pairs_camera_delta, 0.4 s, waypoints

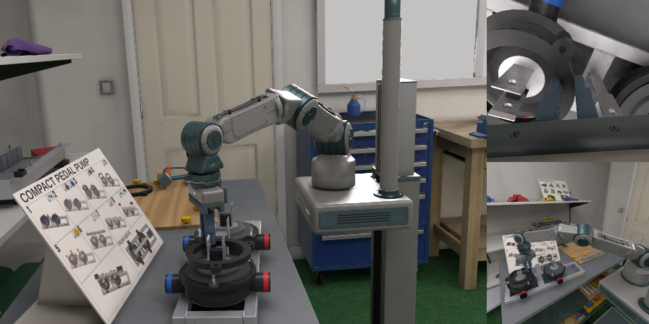R -77 168 1121, 4 97 22, -37 -19 91, 15. Base. Camera 1399, -4 -97 -22

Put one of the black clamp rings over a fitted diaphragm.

position x=-1 y=+15 z=+2 rotation rx=+0.1 ry=+1.5 rz=+0.3 grip=-15 | base forward=+0 left=+0 turn_left=+0.0
